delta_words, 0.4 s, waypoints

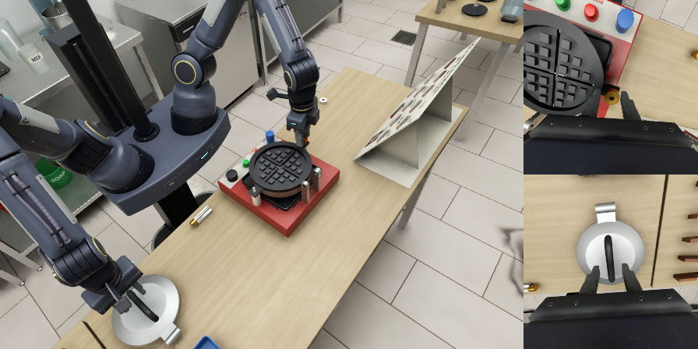R -400 752 252, 0 100 0, -63 0 -78, 41. L 38 714 696, 0 100 0, 47 0 88, 36. Base. Camera 1692, -9 78 62, 99 12 0

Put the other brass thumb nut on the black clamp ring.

R left 1 tipaway 0 L right 1 up 26 away 8 ccw 4 B500500500
